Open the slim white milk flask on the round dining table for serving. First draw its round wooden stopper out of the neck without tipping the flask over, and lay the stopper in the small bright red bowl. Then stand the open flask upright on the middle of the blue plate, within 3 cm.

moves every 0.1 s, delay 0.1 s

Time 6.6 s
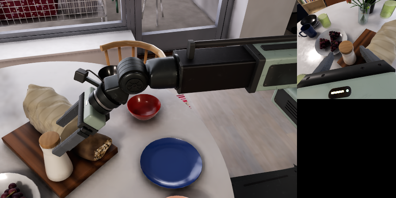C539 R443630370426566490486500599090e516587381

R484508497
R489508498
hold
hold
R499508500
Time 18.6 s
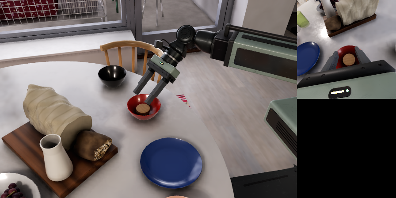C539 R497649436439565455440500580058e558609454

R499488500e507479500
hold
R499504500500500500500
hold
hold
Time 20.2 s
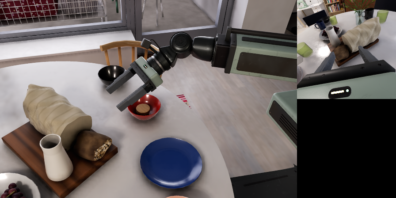C539 R475632409420549464459500591082e550601427

R471506458500509500500
R472506457500509500500
R473506456500509501500
R474506457500509501500
R478506463500508501500
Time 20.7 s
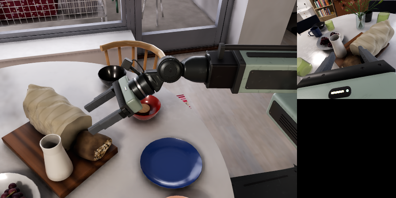C539 R459631386415548478475500597082e539601401

R483506470499506501500
R488507480499504500500
R492507487500502500500
R496507493
hold
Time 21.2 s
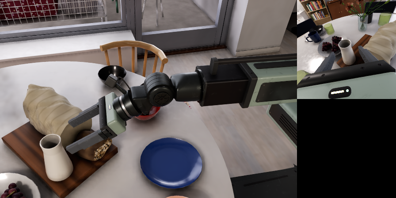C539 R451631372413548487485500599082e532601384

hold
hold
hold
R494512499500501498500
R488516498501501496500
R481520497501500494500
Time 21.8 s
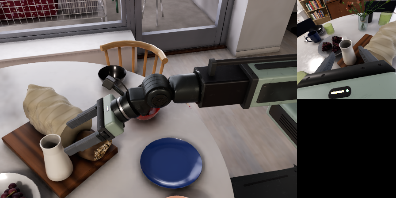C539 R450632371414549488486500599082e531601384

R477523497501500492500
R475525496501500491500
R476525496502500492488
R479522497502500493500
R483519497501500494500
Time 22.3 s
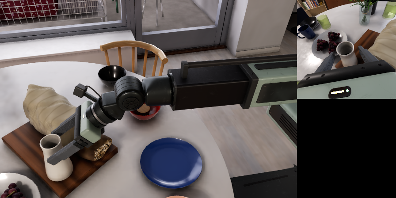C539 R438640370422561489486500599082e514601381

R488516498500500496500
R492514499500500497500
hold
hold
R499509500500500500460
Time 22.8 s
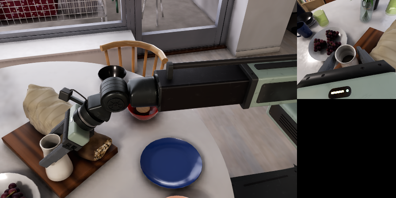C539 R433643369426566489486500599070e505601380

R499509500500500500460
R499509500500500500490
R499509500500500500490
R499509500500500500490
hold
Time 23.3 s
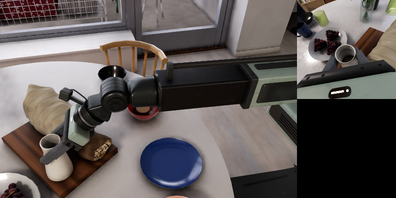C539 R433643369426566489485500599052e505601380

hold
hold
hold
R499507500
R499500500e508492502
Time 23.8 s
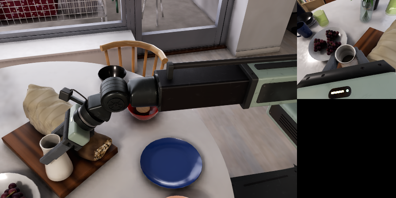C539 R433643369426566489485500599052e505601380

R499491500e509483502
R499484499e510478502
R500480499e512477502
R500479500e513478503
R500482500e511478503
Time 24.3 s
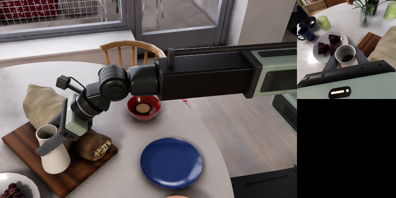C539 R433632369425565489485500599052e506592380

R499488500e507478502
R499496500e506486501
Re508495502
hold
hold
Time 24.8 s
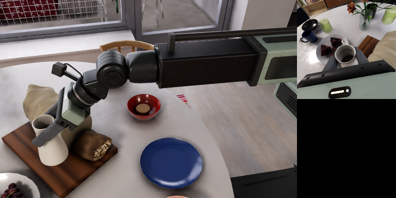C539 R433625369426566489485500599052e505583380

R500509500
hold
R504508500500498500500
R510508500500495500500
R518508501500492500500
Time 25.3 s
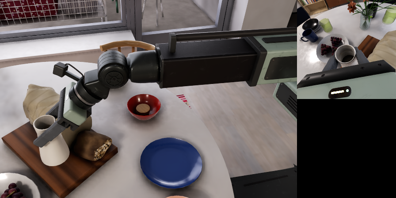C539 R434625369426566487483500599052e506583380

R526508501500488500500
R533507501500485501500
R538507502499483501500
R540507502499482500500
R541508502500481500500
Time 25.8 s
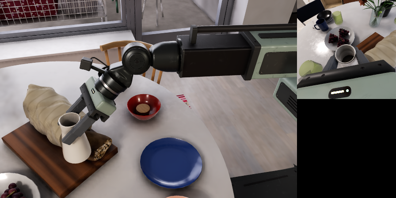C539 R451625370431565469459500591052e518583391

R542507502500481500500
R541507503499481500500
R542507503499481500500
R542507503499481500500
R542506503499482500500
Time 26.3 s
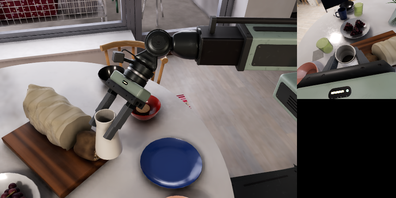C539 R474624371445564446431501572052e532583405

R543506503499481500500
R543506503499481500500
R542506504499481500500
R543506504499481500500
R543507505500481500500
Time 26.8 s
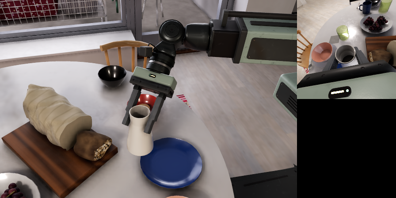C539 R497624373466563430410501544052e542583415

R540506504500483500500
R536506504499484499500
R529506503499487499500
R523506503499490499500
R517506502500492499500
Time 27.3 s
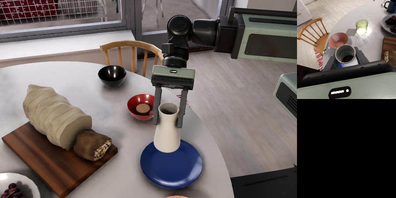C539 R516623374486562423402501518052e547583421

R510507501500495500500
R505507501500497500500
hold
R499506500
hold
